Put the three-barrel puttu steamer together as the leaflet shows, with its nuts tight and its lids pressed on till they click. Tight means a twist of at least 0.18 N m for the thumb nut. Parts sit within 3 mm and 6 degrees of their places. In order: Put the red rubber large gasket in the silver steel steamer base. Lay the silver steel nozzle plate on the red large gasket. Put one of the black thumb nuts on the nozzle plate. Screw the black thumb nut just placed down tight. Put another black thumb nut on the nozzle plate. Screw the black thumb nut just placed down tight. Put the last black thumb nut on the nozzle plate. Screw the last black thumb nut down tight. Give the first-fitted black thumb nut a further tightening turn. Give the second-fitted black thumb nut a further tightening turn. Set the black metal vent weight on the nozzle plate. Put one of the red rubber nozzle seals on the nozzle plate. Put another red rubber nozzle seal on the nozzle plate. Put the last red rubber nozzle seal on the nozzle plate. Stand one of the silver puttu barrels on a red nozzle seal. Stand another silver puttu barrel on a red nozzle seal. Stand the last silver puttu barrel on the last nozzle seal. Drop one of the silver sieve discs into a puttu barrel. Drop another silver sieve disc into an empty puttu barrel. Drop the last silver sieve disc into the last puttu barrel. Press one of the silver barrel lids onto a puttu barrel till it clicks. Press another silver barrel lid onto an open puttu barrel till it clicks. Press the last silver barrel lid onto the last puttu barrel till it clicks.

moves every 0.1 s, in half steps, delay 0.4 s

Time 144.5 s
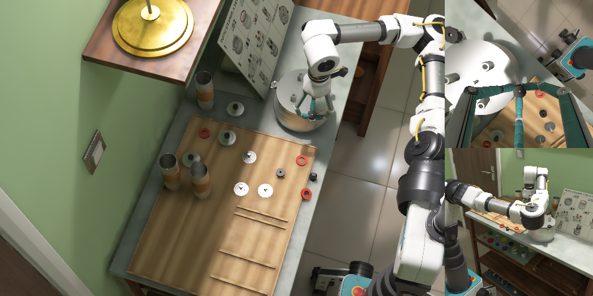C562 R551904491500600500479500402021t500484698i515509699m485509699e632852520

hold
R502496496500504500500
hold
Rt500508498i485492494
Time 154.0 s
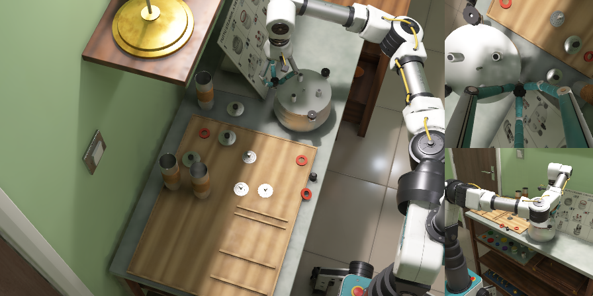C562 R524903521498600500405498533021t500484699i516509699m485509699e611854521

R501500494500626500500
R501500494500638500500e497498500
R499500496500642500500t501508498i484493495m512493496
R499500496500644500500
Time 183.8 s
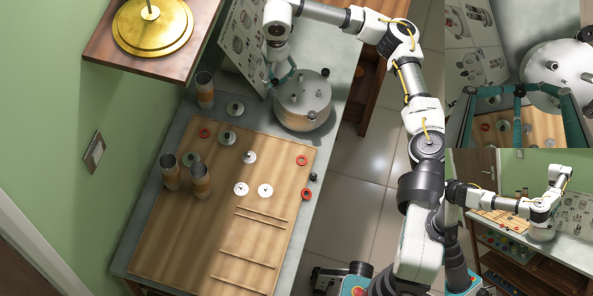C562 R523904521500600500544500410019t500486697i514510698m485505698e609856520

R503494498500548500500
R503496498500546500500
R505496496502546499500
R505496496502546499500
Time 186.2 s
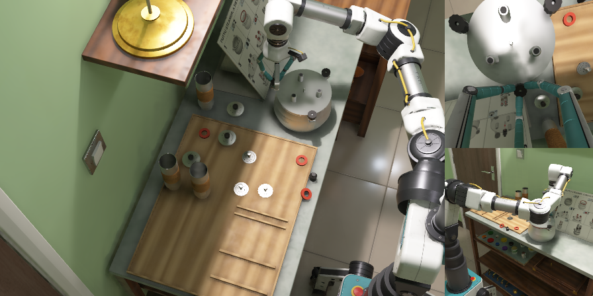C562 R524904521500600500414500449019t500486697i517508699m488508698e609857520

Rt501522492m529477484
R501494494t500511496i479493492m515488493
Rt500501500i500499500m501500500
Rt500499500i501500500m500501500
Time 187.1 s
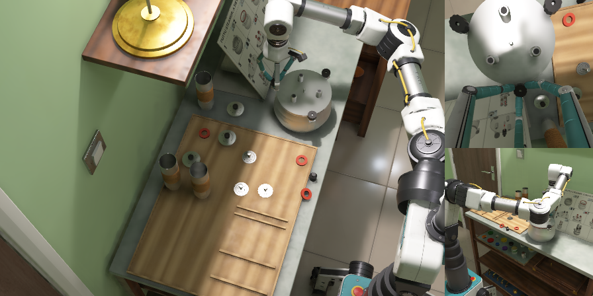C562 R524904521500600500414500449023t500484697i519509699m486509699e609857520

Rt500501500
hold
R500498497
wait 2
R502484499
R504466499502494499500t500500499
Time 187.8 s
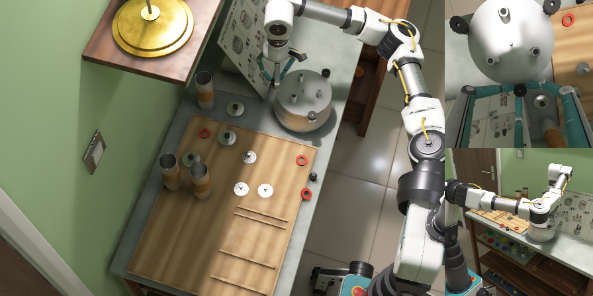C562 R524904521500600500414500450025t500483697i520511699m484509699e609857520

R513448500500464500500
R528440501500428500500t500496501i501501500m496502500
R546446505500396500500t500494502i502502500m495503500
R566456508501378502500t500494502
R576470511501370502500t500496501m497502500
R581480512500366500500m498501501
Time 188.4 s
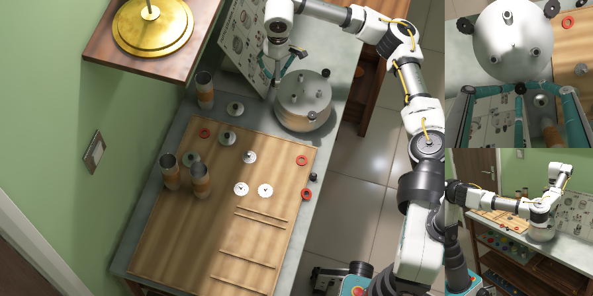C562 R524900521500600500416500445025t500483696i520511699m484509699e609856520

R581484512500364500500t500498501
R581488512500364500500
R584492513500364500500
R584496513500366500500
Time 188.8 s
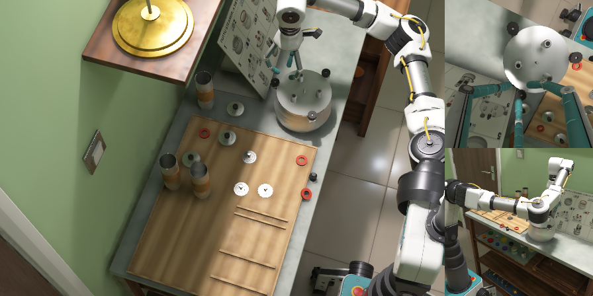C562 R533892523499600500466500406035t500476699i521512699m479512699e617853521

R583504511500366500500
R577512510500368500500e587474480
R566524508500378500500e572480479
R549530506500394500500e559486482
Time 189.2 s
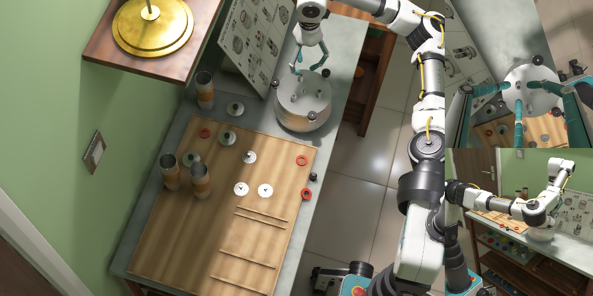C562 R549891526499600500550500414038t500474700i522513699m478513700e635847519

R530530503500422500500
R514522499500448500500
R506512498
hold
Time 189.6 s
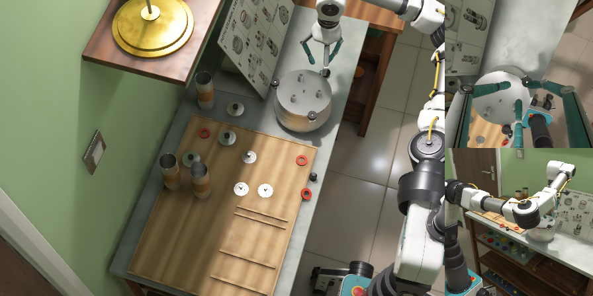C562 R560893527500600500593500462038t500474700i522513699m478513700e645844517

hold
hold
R500508497
R500518497
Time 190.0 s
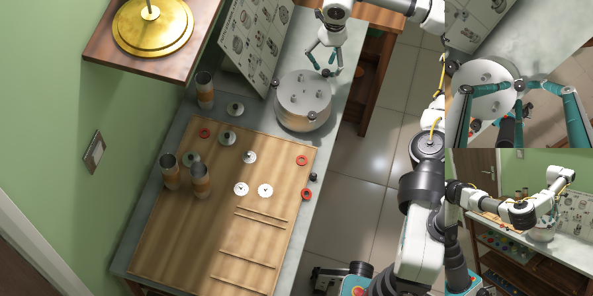C562 R564897528500600500600500498038t500474700i522513699m478513700e650842515

R500526497
R502526499
R500520497
R500514497t500503500i498499500m503499500
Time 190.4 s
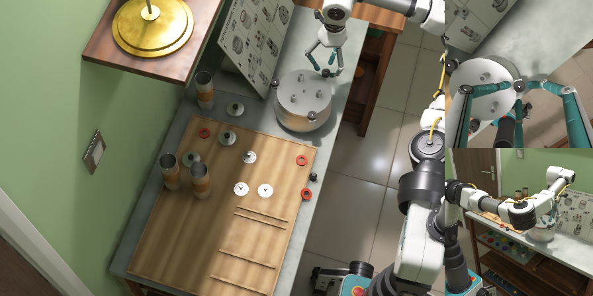C562 R564898528500600499600500499038t500474700i522513699m478513700e650842515

Rt500509500i493496500m508496500
R500502497t500503499i497498499m504498499
Rt500512496i485491495m515491495
Rt500504500i501500500m503498500
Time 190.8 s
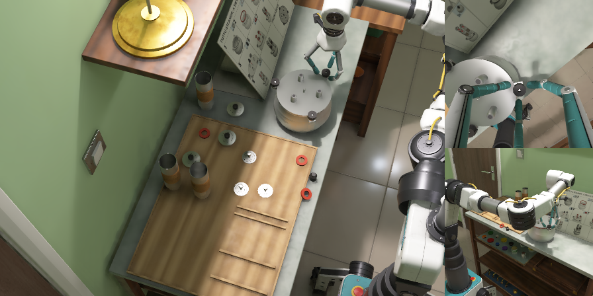C562 R564903528500600499600500499038t500474700i522513699m478512700e651842515

Rt500501501i502501501m498501501
Rt500505498i489494496m511494496
Rt500516493i474485489m525486489
Rt500517493m526486489
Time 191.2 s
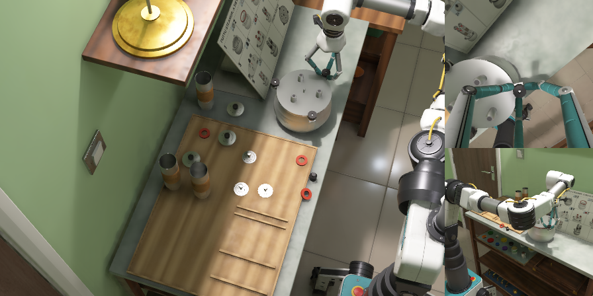C562 R564904528500600499600500499022t500484698i516509698m485508698e651842514

R502496499502524499500
R502496499502568499500m524488490
R503496500502608499500
R503496500500632500500t500519493i472485488m527486488
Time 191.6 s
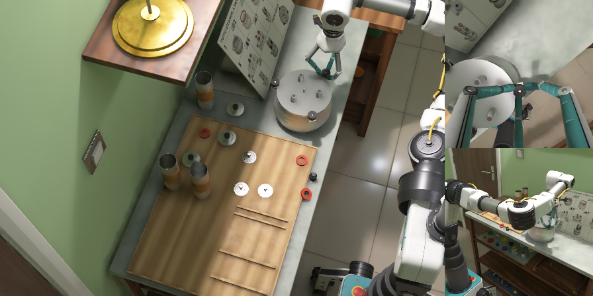C562 R563904528500600499600500499020t500485697i516509698m485507698e651842514

R503496500500640500500t500521492i468483486m530483486
R504496502500642500500t500524490i465481483m533481483
R504496502500634500500e500504500
R506496501502620499500i464482483
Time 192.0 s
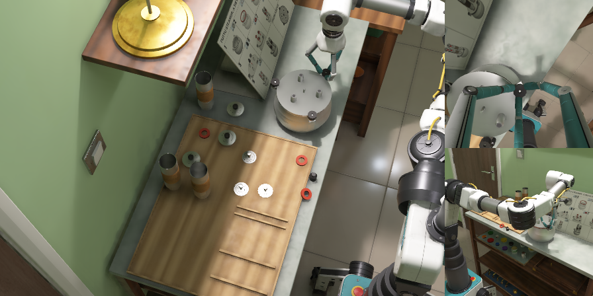C562 R563904528500600500592500461020t500485697i516508698m486508698e651842515

R504496499502600499500
R506496498502586499500
R506496498500572500500
R506496498500560500500i462484483m530478484
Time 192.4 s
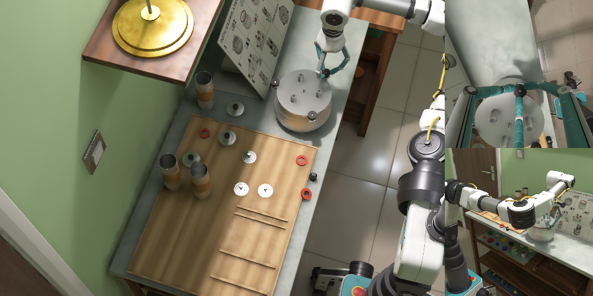C562 R563904529500600499537499407019t500486697i517508698m487508698e651841514

R503496498500552500500
R503496498500548500500i460487483m528476485
R503496498500548500500
R503496498500546500500
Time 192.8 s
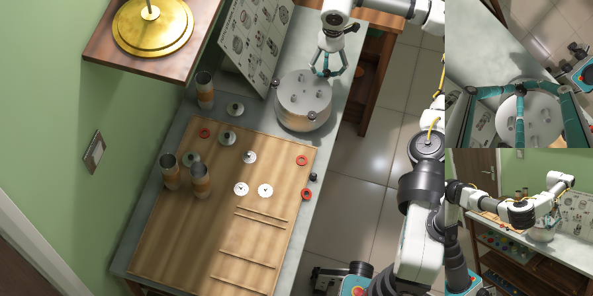C562 R564904529500600500489500401019t500486697i519506698m489510698e651842514

R503496498500546500500i459488482m527476484
R502496496502546499500
R502496496503546500500
R502496496503546500500
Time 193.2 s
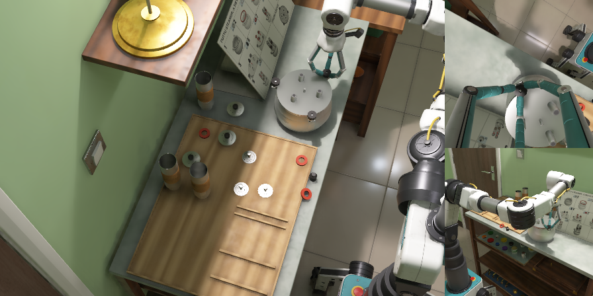C562 R564904529500600499462499407019t500486697i518506698m489509698e651841514

R502496496501548502500i458489482m526475484
R502496496500548500500
R502496496500548500500
R502496496500546500500t501523490i458490482m526474484
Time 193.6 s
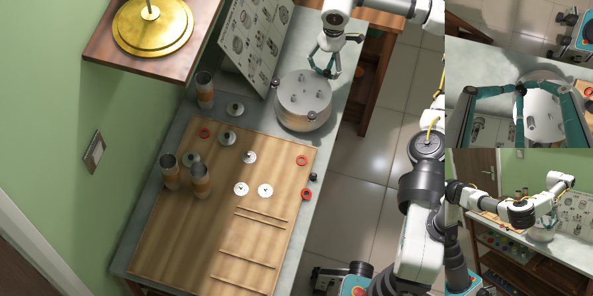C562 R564904529500600500440500420019t500486697i518507698m489509698e651841514

R501496494500546500500e498508501
R501496494500546500500t501524491i457491482m525474485
R499496496500540500500
hold
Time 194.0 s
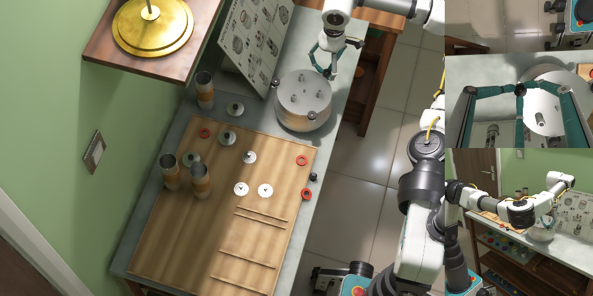C562 R564904529500600500421500439019t500486697i518507698m489509698e652840514

Rt501524491i456493482m524473485
hold
Rt501524491
Rt501524490i456493481m524473485
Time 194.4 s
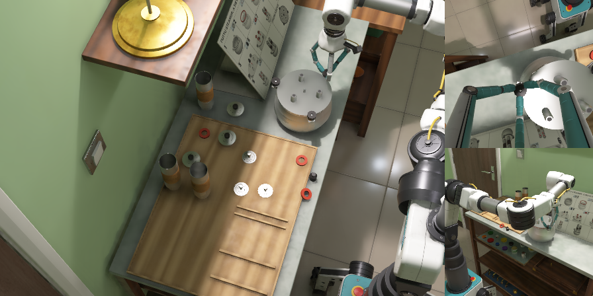C562 R565904529500600500408500460019t500485697i518506698m489509698e652841514

Rt501518493i469489487m518479489
Rt500506498i488498497m506493497
R499494496t500499500i500501500m499500500
Ri500502500m499501500
Rt500499500i501502500m498501500
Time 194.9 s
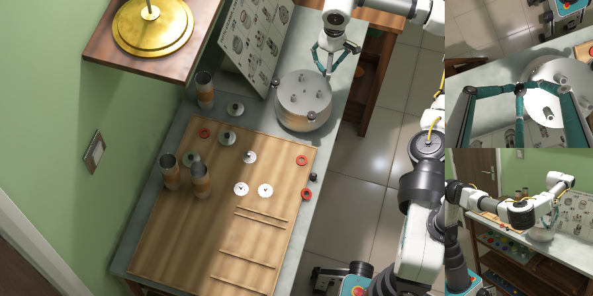C562 R564904529500600499407500462019t500485697i519506698m489508698e652841514

Rt500499500i501502500m498501500
Ri501502500
Ri500501500
Ri499500500
R502488499t500500499
R502472499
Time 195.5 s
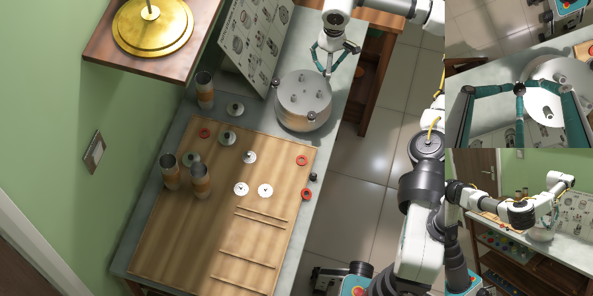C562 R564904529500600500407500462025t500481698i521507699m487510698e651841514

R498456491501480502500
R496444481501442502500m498501500
R492446466500404500500t500496502i501503501m494502501
R486454451500378500500t500495502i501504500m494502501
R480466440500366500500t500495502i501504500m495502501
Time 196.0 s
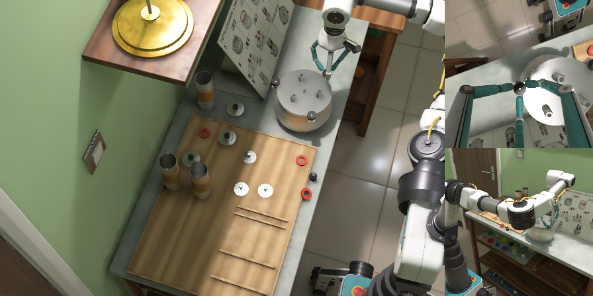C562 R564901529500600500407500462026t500481697i521508699m486510698e651841514

R478476434500362500500i501502500
R479482431502360499500
R478486429500360500500m499500500
R478490427500360500500
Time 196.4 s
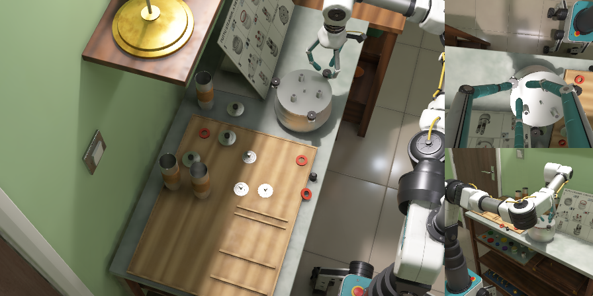C562 R562893524500600500439499420034t500477698i521511699m480512699e649842515

R478492427500360500500
R478496427500360500500
R476498428500362500500
R478502429500362500500
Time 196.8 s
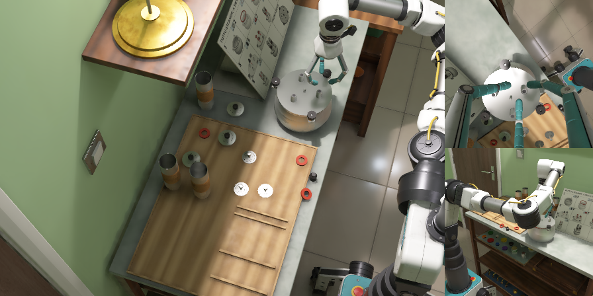C562 R558891511500600500525500403037t500475699i522512699m478513699e642844517

R478508429500360500500
R481518437500364500500
R484528445499374498500
R489532461499396498500
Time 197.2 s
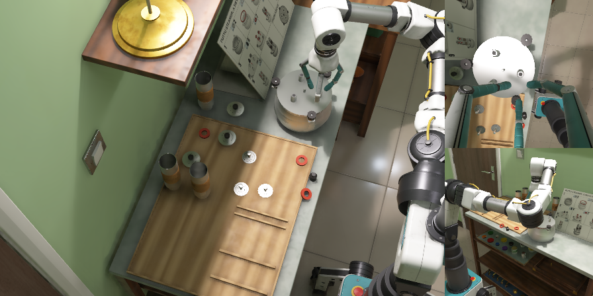C562 R554891501500600500582500442037t500475699i522512699m478513699e637847519

R495526476498426501500
R499516488498454501500
hold
hold
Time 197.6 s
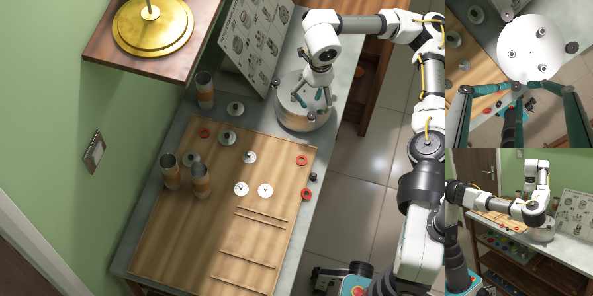C562 R551894491500600501599500515037t500475699i522512699m478513699e629850520

hold
hold
R500510497
R500520497
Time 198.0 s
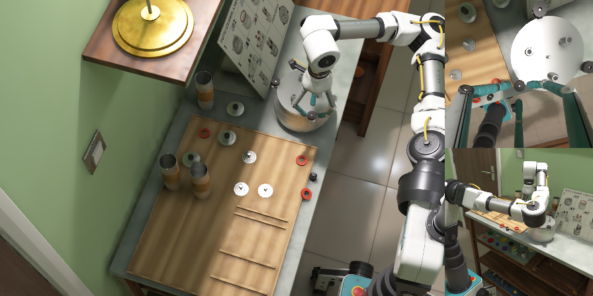C562 R550897489500600500591500541037t500475699i522512699m478513699e629851520

R500528497
R503528498
R503522498
R502514496t500502500i498499500m502499500
R500508497t500507500i493496500m507496500
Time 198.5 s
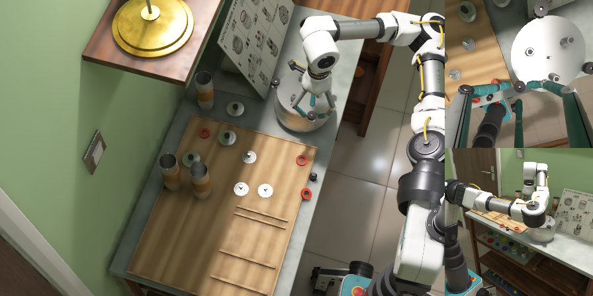C562 R550899489500600500591500541037t500475699i522512699m478513699e629851520

Rt500501500i499500500m501499500
Rt500508498i489494497m511494497
Rt500518494i477487491m523487491
Rt500529489i465480483m535480483
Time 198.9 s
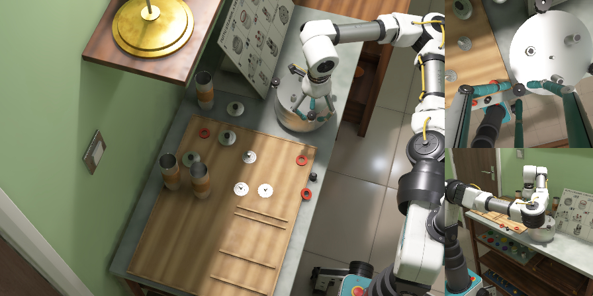C562 R551903489500600500591500541035t500477699i521512699m479512699e631851520

Rt500523491i468482485m531482485
Rt500522492i470484486m530483486
Ri469484486m531482485
R502496496500524500500t500523492i468483485m532482485
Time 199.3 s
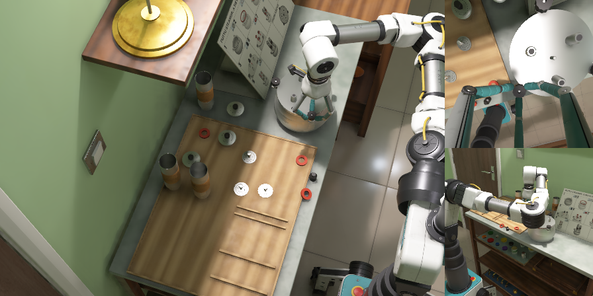C562 R550904490500600500591500541021t500483698i516509698m486508698e631850520

R501496494500564500500t500524491i466482484m534480483
R501496494500602500500t500525490i465482483m534480482
R500496497500624500500i463484483m533478483
R500496497500630500500m532478483
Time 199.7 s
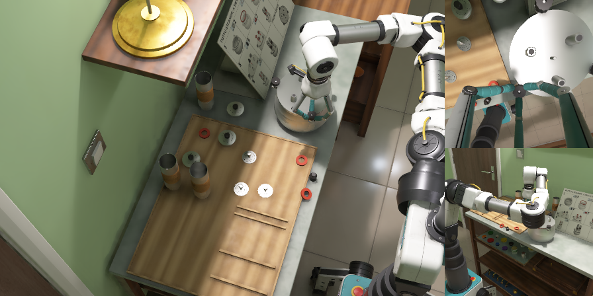C562 R550904490500600500591500540020t500484697i515508698m486508698e631851520

R500496497500632500500i462486483m532477483
R500496497502626499500
R502496499502614499500
R500496497500598500500i462486483
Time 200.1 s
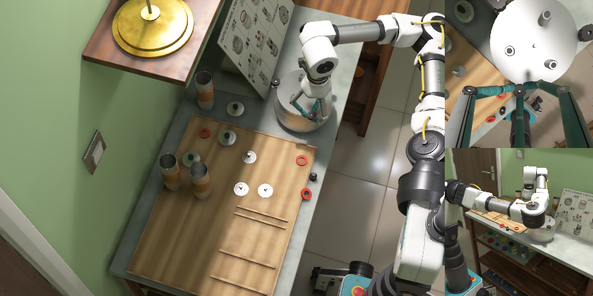C562 R550904490500600500599500486019t500485697i516506698m488510698e631851520

R500496497500584500500
R502496496500572500500i461487483
R502496496500560500500
R502496496500552500500i461488482m532476482
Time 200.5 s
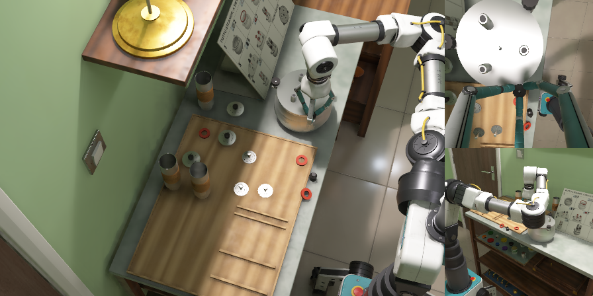C562 R550904490500600500567500425019t500485697i516507698m487509698e631851520

R502496496501548502500
R502496496502546499500
R502496496502546499500t500524491i460489483
R500496497500546500500
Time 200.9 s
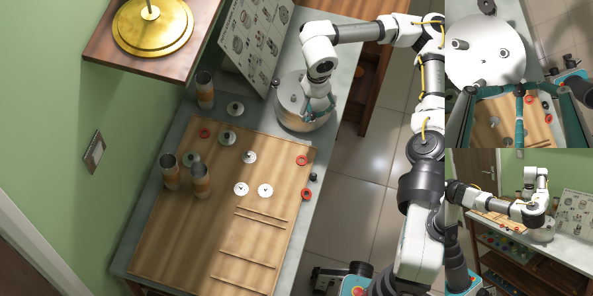C562 R550904490500600499528499404019t500485697i516507698m487509698e631851520

R502496496500546500500
R502496496500546500500i460490482m531475482
R502496496500546500500
R502496496500546500500i459491482
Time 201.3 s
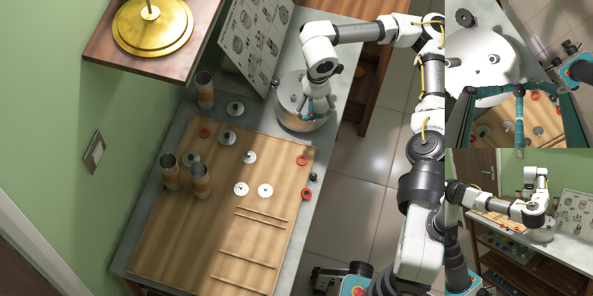C562 R550904490500600500505500400019t500485697i516507698m487509698e631851520

R503496498500548500500
R502496496500548500500
R502496496500548500500i459492482m531474482
R502496496500546500500
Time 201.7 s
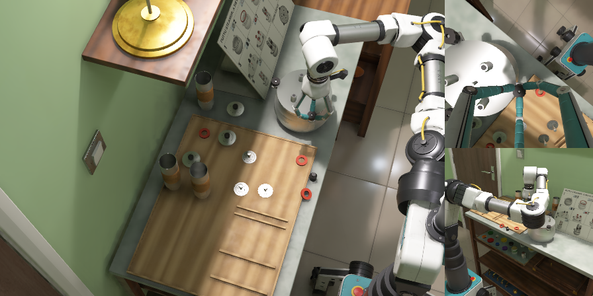C562 R550904490500600500479500402019t500485697i516506698m487509698e631851520

R502496496500546500500i458494482m530472482
R502496496502538499500
R502496496502526499500
Ri457495482m529471482
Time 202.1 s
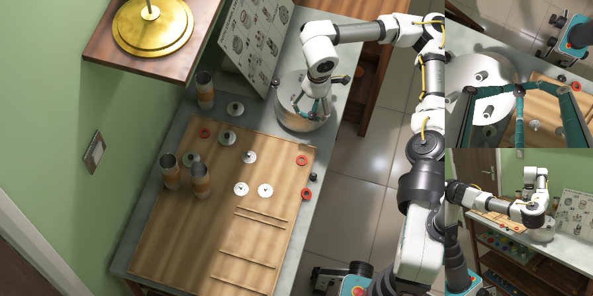C562 R551904490500600499454500411019t500485697i516506698m487510698e632851520

hold
Ri457497482m528469482
hold
hold
